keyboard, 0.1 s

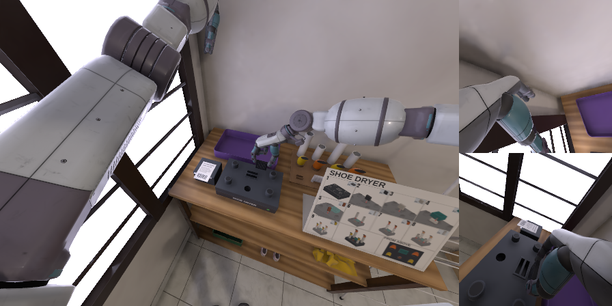R 156 554 479, -5 99 -16, -93 1 36, 30, tips 22 23 153, 22 91 155, 8 55 78. L -90 164 788, -21 94 -28, 9 -26 -96, 119, tips 21 14 152, 30 -130 154, 6 -130 154. Base. Camera 711, 0 72 69, 100 0 0

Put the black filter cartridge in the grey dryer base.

R> a7 f6 s1 x15
